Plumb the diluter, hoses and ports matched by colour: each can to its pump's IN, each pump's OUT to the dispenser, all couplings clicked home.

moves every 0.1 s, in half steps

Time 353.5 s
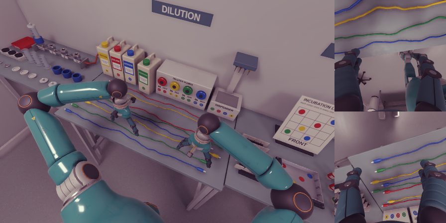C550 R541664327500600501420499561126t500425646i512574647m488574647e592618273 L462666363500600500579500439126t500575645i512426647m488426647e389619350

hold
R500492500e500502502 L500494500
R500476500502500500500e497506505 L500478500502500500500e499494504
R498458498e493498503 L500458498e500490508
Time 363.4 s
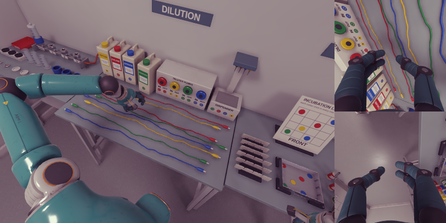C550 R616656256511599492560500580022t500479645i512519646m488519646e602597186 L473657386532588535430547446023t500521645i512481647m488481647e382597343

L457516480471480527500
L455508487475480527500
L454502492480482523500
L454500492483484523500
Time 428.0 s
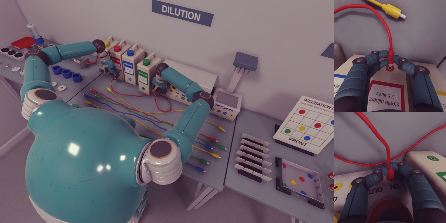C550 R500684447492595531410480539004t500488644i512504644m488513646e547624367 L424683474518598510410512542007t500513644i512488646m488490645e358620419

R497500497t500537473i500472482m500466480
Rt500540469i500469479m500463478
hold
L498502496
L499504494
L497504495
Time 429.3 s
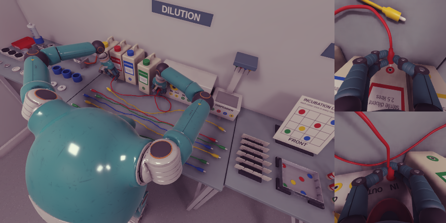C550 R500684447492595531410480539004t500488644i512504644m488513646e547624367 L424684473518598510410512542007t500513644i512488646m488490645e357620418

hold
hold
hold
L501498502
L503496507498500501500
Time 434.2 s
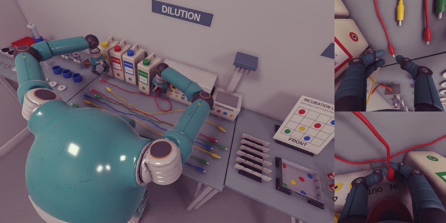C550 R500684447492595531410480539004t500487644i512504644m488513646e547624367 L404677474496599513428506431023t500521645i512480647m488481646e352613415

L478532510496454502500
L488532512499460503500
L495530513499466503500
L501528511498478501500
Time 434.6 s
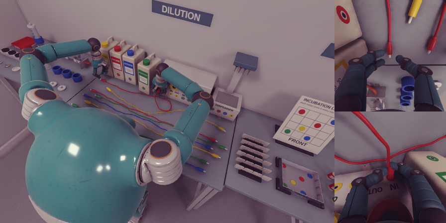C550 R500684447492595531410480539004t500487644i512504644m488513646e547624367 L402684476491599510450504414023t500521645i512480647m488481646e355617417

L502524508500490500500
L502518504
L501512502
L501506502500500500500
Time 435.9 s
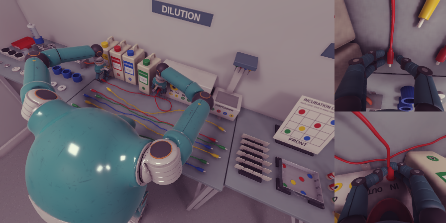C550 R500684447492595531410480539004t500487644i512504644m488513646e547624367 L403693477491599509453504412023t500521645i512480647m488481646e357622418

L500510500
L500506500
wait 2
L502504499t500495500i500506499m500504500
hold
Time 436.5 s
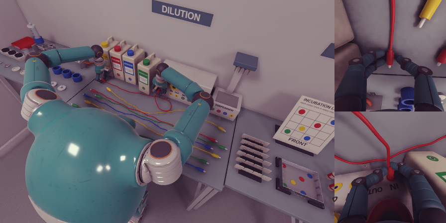C550 R500684447492595531410480539004t500487644i512504644m488513646e547624367 L402694477491599509453504412022t500520645i512481647m488481646e357622418

Li500506499
L503504501t500496500i500505500m500504500
Lt500496500i500504500m500504500
L502504499t500501500i500499500m500504500
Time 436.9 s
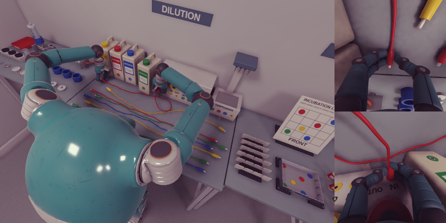C550 R500684447492595531410480539004t500487644i512504644m488513646e547624367 L403694477491599509453504412013t500516646i512486647m488485646e357622418

Lt500494498i500505498m500503499
Lt500482492i500515494m500512495
Lt500471485i500523489m500521490
Lt500470482i500525487m500524488
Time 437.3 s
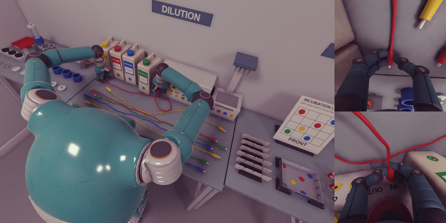C550 R500684447492595531410480539004t500487644i512504644m488513646e547624367 L403694477491599509453504412010t500514645i512487646m488487646e357623418

L500500500t500470482i500526487
L502494499m500525487
L502478499t500471483
L504464498
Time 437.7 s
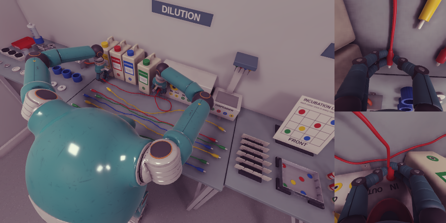C550 R500684447492595531410480539004t500487644i512504644m488513646e547624367 L403692477491599509453504412009t500513644i512487646m488487646e357622418

L505458497
L505460496
L504474498
L502490499
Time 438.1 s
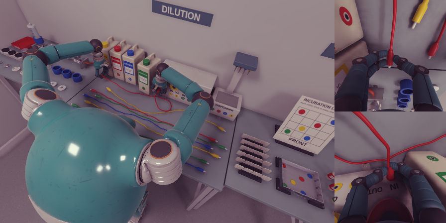C550 R500684447492595531410480539004t500487644i512504644m488513646e547624367 L404684476491599510453504412009t500513644i512487646m488487646e356619418

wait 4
L500502500
hold
L500502500
hold
hold
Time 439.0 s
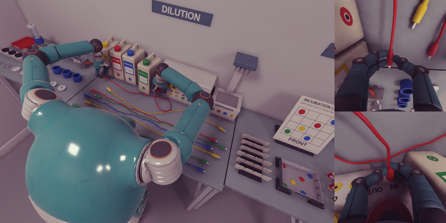C550 R500684447492595531410480539004t500487644i512504644m488513646e547624367 L404684476491599510453504412009t500513644i512487646m488487646e357619418

L505494497500506500500
L510486493502516499500
L511480491502526499500e491482495
L512480488502536499500
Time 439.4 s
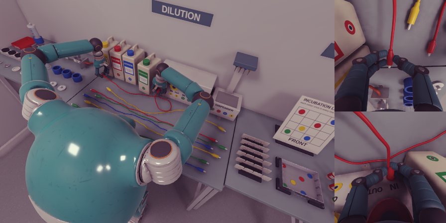C550 R500684447492595531410480539004t500487644i512504644m488513646e547624367 L406681475493599512441505419009t500513644i512487646m488487646e356617418

L514480487502544499500
L516480486503548497500
L517482485503548497500
L520484486502550499500
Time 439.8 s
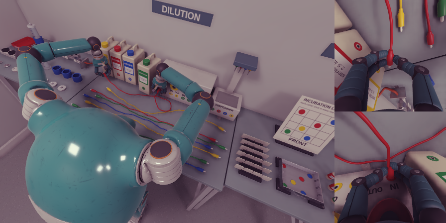C550 R500684447492595531410480539004t500487644i512504644m488513646e547624368 L410677471499599515417507445009t500513644i512487646m488487646e353615416

L521488488502550499500
L523492487503548497500
L522498485503548497500
L522502485502550499500
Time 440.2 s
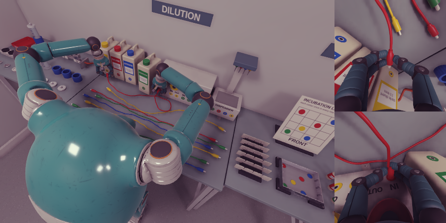C550 R500684447492595531410480539004t500487644i512504644m488513646e547624368 L415676469507599515403510479009t500513644i512487646m488487646e351614415

L522508490502550499500
L524512495503550497500t500472484
L522516501503550497500e506506504
L519518507504548498500e510506507
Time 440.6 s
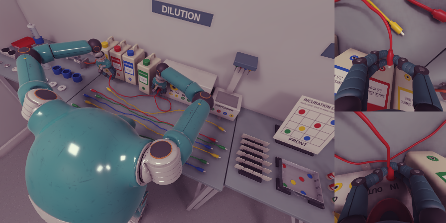C550 R500684447492595531410480539004t500487644i512504644m488513646e547624367 L420679468514598513402512517009t500513644i512487646m488487646e352616415

L515518513504542498500
L510520513502536499500
L509516514502524499500
L507516515500514500500
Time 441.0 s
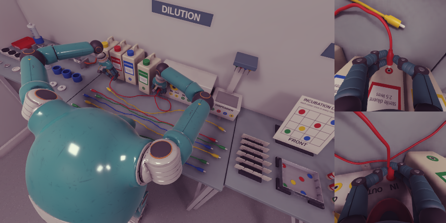C550 R500684447492595531410480539004t500487644i512504644m488513646e547624367 L422683471517598510409512539009t500513644i512487646m488487646e354618417

L505514511500506500500
L503510507
L502504504
hold
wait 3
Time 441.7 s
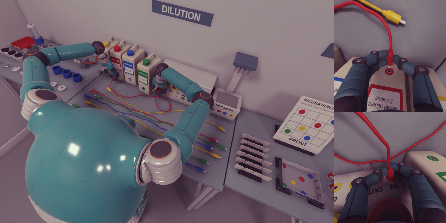C550 R500684447492595531410480539004t500488644i512504644m488513646e547624367 L423684472518598510409512540009t500513644i512487646m488487646e356620418

L501500506500502500500
L502502514500506500500
L506502517
L506500517
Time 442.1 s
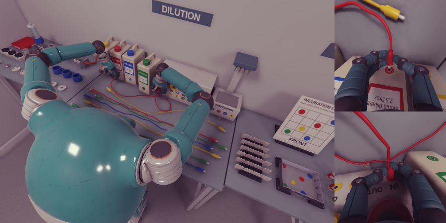C550 R500684447492595531410480539004t500488644i512504644m488513646e547624367 L423685475518598509410513542009t500513644i512487646m488487646e358621419

L507502515501502502500
L505504511
L503506507
L503506507m500526486
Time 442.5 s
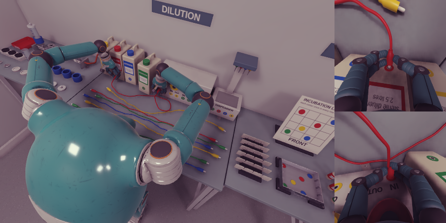C550 R500684447492595531410480539004t500488644i512504644m488513646e547624367 L424686477517598509411512543009t500513644i512487646m488487646e360622420

L504504505
L504500505
L502496504
L501494502
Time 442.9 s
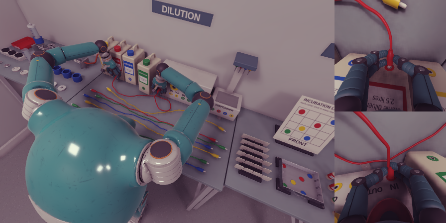C550 R500684447492595531410480539004t500488644i512504644m488513646e547624367 L425686478517598509411512543009t500513644i512487646m488487646e362622421

L503494505
L503496507
L505494511
L507494515
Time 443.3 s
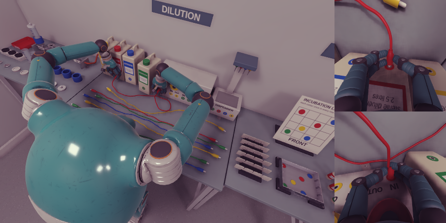C550 R500684447492595531410480539004t500488644i512504644m488513646e547624368 L425686479517598509411512543009t500513644i512487646m488487646e362622421

L509494514
hold
Rt500532479i500476486m500471485
Rt500536475i500473483m500467482
Rt500539471i500470480m500464479
Rt500540469i500469479m500463478
hold
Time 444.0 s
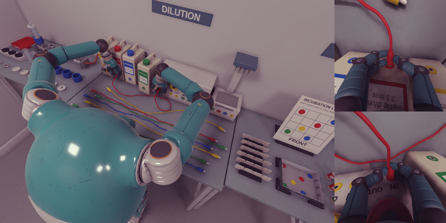C550 R500684447492595531410480539003t500488644i512504644m488513646e547624368 L426686479517598508411511543009t500513644i512487646m488487646e364623422

hold
L503498505t500485493i500514494m500514494
L500500500t500501500i500501500m500501500
Lt500501500i500499500m500499500
Rt500538471i500471481m500465479 L499502498504500498500t500502500i500497500m500497500
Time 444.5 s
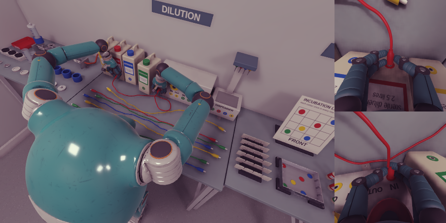C550 R500684447492595531410480539003t500488644i512504644m488513646e547624367 L426685479517598510411512543013t500516645i512486647m488485647e363622421

Rt500534476i500474484m500468482 L497504495507500497500
Rt500530481i500478487m500472486 L496506491510498493500
L496504491508498494500t500501500i500499500
L498502492507500497500t500500499
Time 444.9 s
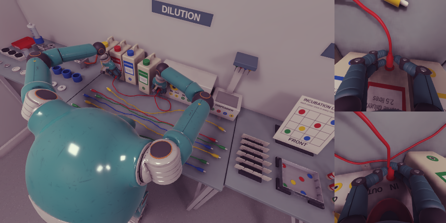C550 R500684447492595531410480539004t500488644i512504644m488513646e547624367 L425686478521597516411512543016t500517645i512484646m488484646e358622419

Lt500501500i500498500m500499500
hold
Lt500502501m500498500
hold
Lt500498501i500504500m500504500
Lt500496500i500505500
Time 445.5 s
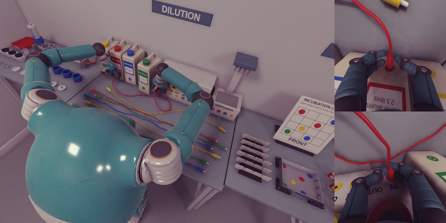C550 R500684447492595531410480539004t500488644i512504644m488513646e547624367 L425687477521596517411512544018t500518645i512483646m488483646e357622419

L499500498498500501500t500496500
L497500499500500500500t500495500i500505500m500505500
Lt500501500i500505500m500499500
L500500500502500499500t500501500i500502500
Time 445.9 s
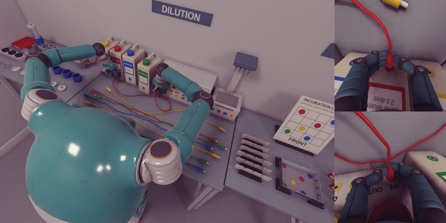C550 R500684447492595531410480539004t500488644i512504644m488513646e547624367 L425686477521596517411512544011t500515646i512487647m488485647e357622418

L500500500t500482492i500513494m500515494
L498498501t500466479i500525486m500528486
Lt500467479i500526485m500527486
L499496503i500525486m500527486
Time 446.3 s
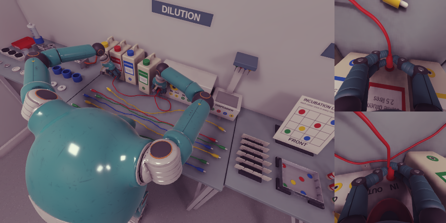C550 R500684447492595531410480539004t500488644i512504644m488513646e547624367 L425686477522596517411512544007t500512644i512489646m488486646e357622418

L500494504
L502494510t500467478i500527485m500529485
L506494513t500464474i500530482m500532482
Rt500532479i500476486m500471484 L508494518t500462471i500533480m500536479
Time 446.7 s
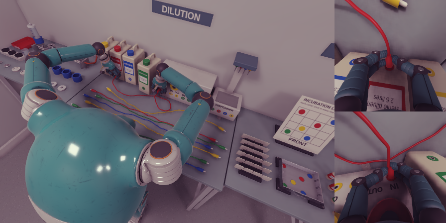C550 R500683447492595531410480539004t500488644i512504644m488513646e547624368 L425686478521596516411512544005t500510643i512490646m488486646e357622419

Rt500536475i500473483m500467482 L510492522t500461469i500534478m500537478
Rt500539471i500470480m500464479 L512492525
Rt500540469i500469479m500463478 L513492527t500462471
L515490528
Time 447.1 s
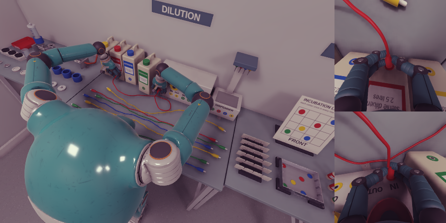C550 R500683447493595531410480539003t500488644i512504644m488513646e547624368 L425686478520597515411512544004t500509642i512490646m488485646e359623419

hold
hold
L511494524
L507496521
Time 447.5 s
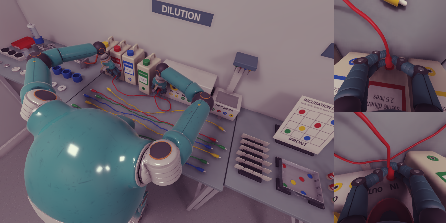C550 R500683447493595531410480539003t500488644i512503644m488513646e547624368 L425686478521597516411512544004t500509642i512490646m488485646e359623419

L506496517
L506496517
L507496521
L510494526
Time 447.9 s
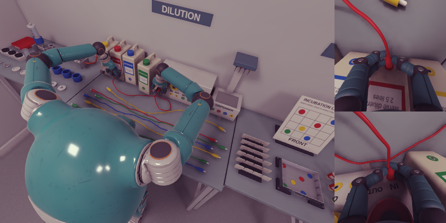C550 R500683447492595531410480539003t500488644i512503644m488513646e547624368 L425686478521597516411512544004t500509642i512490646m488485646e358623419

L513492529
L514492531
L513490534
L512488532
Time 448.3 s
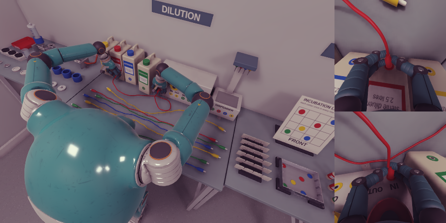C550 R500683447492595531410480539003t500488644i512503644m488513646e547624368 L425686478520597515411512544004t500509642i512490646m488485646e359623420

hold
L514492531
hold
L514494531
hold
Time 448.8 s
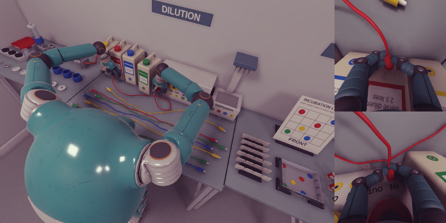C550 R500683447493595531410480539001t500489643i512500643m488514646e547624368 L425686478520597515411512544004t500509642i512490646m488485646e359623420

hold
L515492533
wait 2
L511494524
L507496515e497492499
L504498509
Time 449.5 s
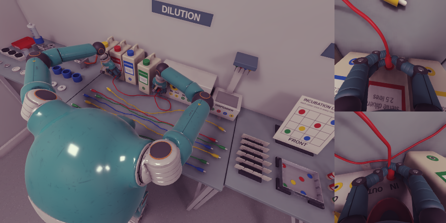C550 R500683447492595531410480539001t500489643i512500643m488514646e547624368 L425686478521596516411512544004t500509642i512490646m488485646e358622419

L503500505
L503500503
Rt500536474i500476484m500466480
Rt500531479i500480487m500470484
Rt500529482i500482489m500472486
Rt500531480i500480488m500470485 L502500504
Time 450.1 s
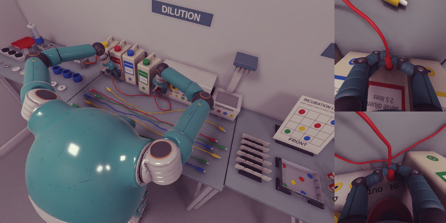C550 R500684447492595531410480539002t500488643i512501643m488514646e547624367 L425686478521596517411512544004t500509642i512490646m488485646e357622419

Rt500535476i500477485m500467482
Rt500539469i500473480m500462477 Lt500463471i500533479
L501500502t500472482i500524486m500529485
Ri500473481 L500500500t500492496i500506496m500512495
Rt500539470 L499500498t500508503i500493501m500499500
Lt500511504i500491501m500497501
Rt500535475i500476484m500466481 L499500498t500511503i500491501m500497500
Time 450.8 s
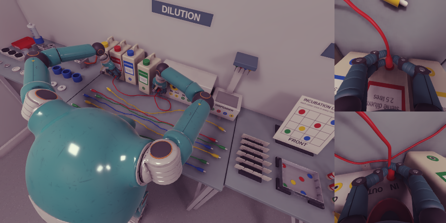C550 R500684447492595531410480539001t500489643i512500643m488514646e547624367 L425686478522596518411512544014t500515644i512485646m488483647e357622418

Rt500531479i500480487m500470484 Lt500506501i500495500
Rt500532478i500479486m500468483 L501498497t500501500i500499500
Rt500529482i500482489m500472486 Li500501500
Lm500501500
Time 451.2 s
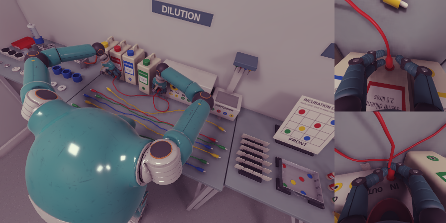C550 R500684447492595531410480539002t500489643i512501644m488514646e547624367 L425686477521596517411512544021t500520646i512481647m488482646e357622418

Lt500499500
Ri500481488
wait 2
L500494500
L502488499
hold
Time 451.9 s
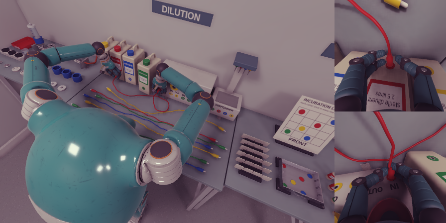C550 R500684447492595531410480539002t500489643i512501644m488514646e547624367 L425684477521596517411512544020t500519646i512482647m488482646e356621418

hold
hold
L500500500498500501500t500495500i500505500m500504500
hold
Lt500495500i500505500m500504500
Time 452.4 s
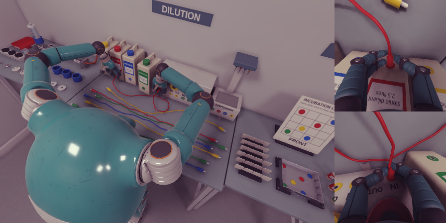C550 R500684447492595531410480539002t500489643i512501644m488514646e547624367 L425684477521596517411512544014t500516646i512485647m488485646e357621418

Lt500495500i500505500m500505500
Lt500499500i500505500
Lt500491497i500507498m500506498
L498502501t500473485i500520490m500519491
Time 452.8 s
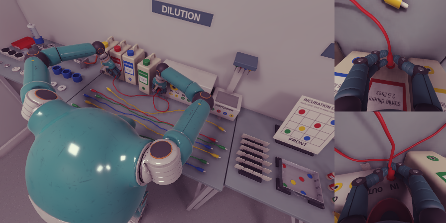C550 R500684447492595531410480539002t500489643i512501644m488514646e547624367 L425684477521596517411512544010t500515646i512488647m488487647e357621418

L497502503t500460470i500531480m500531481
L497504503t500456464i500537476m500536477
L498506505t500458466m500535478
L502504510m500535479
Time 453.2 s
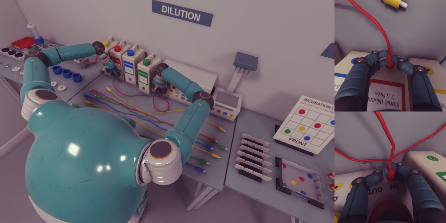C550 R500684447492595531410480539002t500489643i512501644m488514646e547624367 L425685477521596517411512544005t500510644i512488647m488488645e357621418

Rt500531481i500479487m500470485 L504502514t500460468
Rt500534476i500476484m500467482 L507500519502498499500
Rt500537472i500473481m500464479 L508500523
Rt500539470i500472480m500462478 L510500526
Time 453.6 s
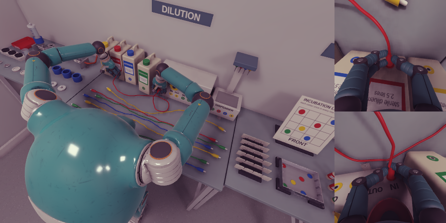C550 R500684447492595531410480539001t500489643i512501644m488514646e547624368 L425685478521596516411512544004t500509643i512488647m488488646e358622419

L511498524
Rm500462477 L511498524
hold
L511498524
hold
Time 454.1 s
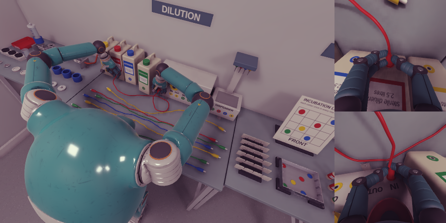C550 R500683447493595531410480539001t500489643i512501644m488514646e547624368 L425685479521597515411512544004t500509643i512488647m488488646e359622420

hold
L508500516
L505502511
L503504507
L503504507
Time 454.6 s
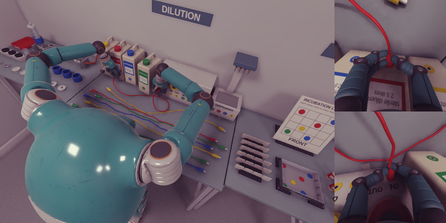C550 R500683447492595531410480539001t500489643i512501644m488514646e547624367 L425685479521596517411512544004t500509643i512488647m488488646e358622419

L508502512
L510500517
L513498523
L514496526
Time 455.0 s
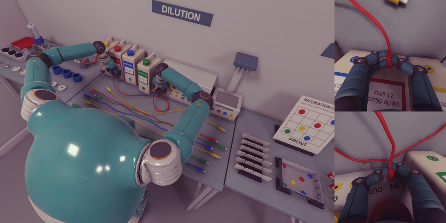C550 R500683447492595531410480539001t500489643i512501644m488514646e547624368 L425685479521597516411512544004t500509643i512488647m488488646e359622419

hold
hold
hold
L510498517
L506500508
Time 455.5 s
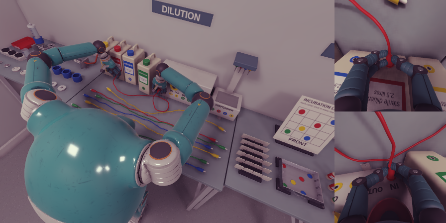C550 R500683447493595531410480539001t500489643i512501644m488514646e547624368 L425685479521597516411512544004t500509643i512488647m488488646e359622420

L502502504
L500502500
Rt500537472i500474481m500464479 L500502500
Rt500533477i500478485m500467482
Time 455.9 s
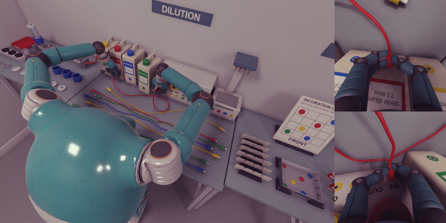C550 R500684447492595531410480539001t500489643i512501644m488514646e547624367 L425685478522596517411512544004t500509643i512488647m488488646e357622419

Rt500529482i500481488m500471486 L500502500
Rm500472486
Rt500529482
hold
Ri500482488 L500502500t500461469i500537477m500535479
R501500502t500521489i500490493m500479491 L501502502t500470480i500528484m500526486
Rt500504498i500506500m500494497 Lt500491495i500509495m500508496
R502500504t500492502i500517502m500504500 L502502504t500509501i500495499m500494500
